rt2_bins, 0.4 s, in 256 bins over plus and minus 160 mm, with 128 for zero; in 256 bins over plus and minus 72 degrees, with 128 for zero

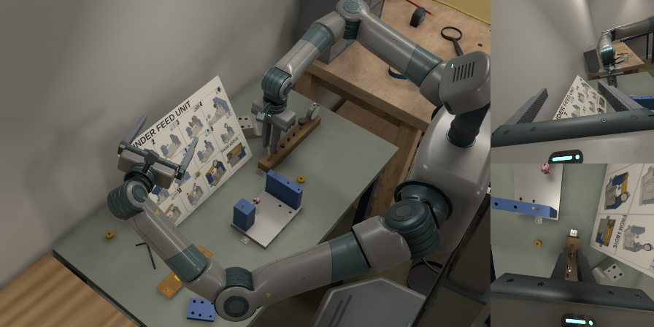R 563 -52 102, 0 0 -100, 99 -17 0, 20. L 698 286 392, 24 -96 -17, -95 -20 -22, 128. Camera 72 1131 1487, 28 -59 -76, -88 -48 4

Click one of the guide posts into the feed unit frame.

0 128 128 126 128 128 128 216 128 128 128 128 128 128 0
